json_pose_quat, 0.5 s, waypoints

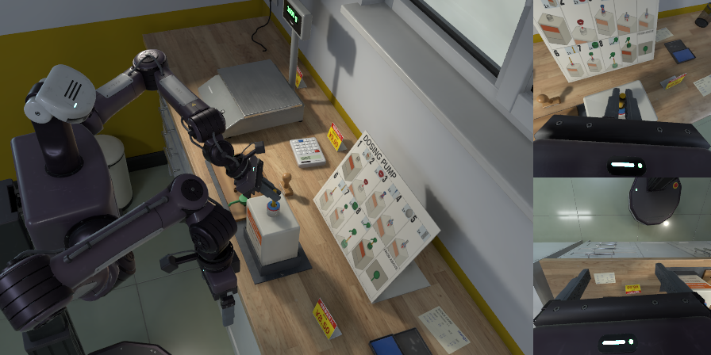R 265 -356 1288, 0 0 -100, 0 100 0, 110. L 550 -34 1160, 64 -34 -68, -47 -88 0, 9. Base. Camera 71 -966 2248, 31 64 -70, 91 -41 3
{"right": {"position": [0.265, -0.356, 1.288], "rotation": [0.001, 0.001, -1.000, 0.000], "gripper": 0.110}, "left": {"position": [0.550, -0.034, 1.160], "rotation": [0.095, 0.890, -0.224, 0.386], "gripper": 0.009}, "base": [0.000, 0.000, 0.000]}

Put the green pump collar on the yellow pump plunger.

{"right": {"position": [0.265, -0.357, 1.288]}, "left": {"rotation": [0.096, 0.889, -0.224, 0.387], "gripper": 0.040}}
